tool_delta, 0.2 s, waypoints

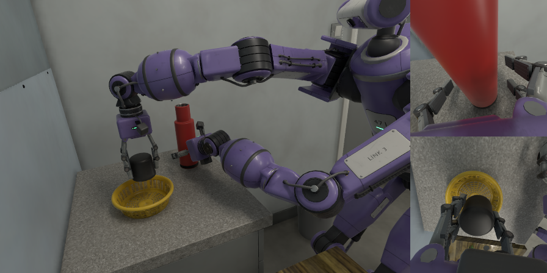R -225 359 705, 1 100 0, 94 -1 33, 68. L -110 434 945, -49 43 76, 84 0 55, 118. Camera 1295, -3 37 93, 100 9 0

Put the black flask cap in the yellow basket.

R492492525501500500488 L500500500
